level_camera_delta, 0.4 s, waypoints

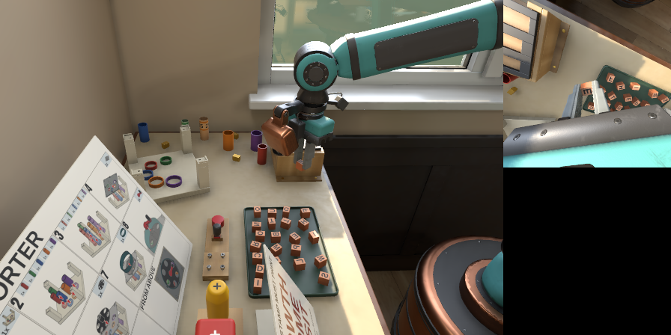R 132 455 704, 0 100 0, 64 0 -77, 19. Camera 572, 2 56 83, 100 -3 0

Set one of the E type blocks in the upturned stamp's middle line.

R508485611500411499482
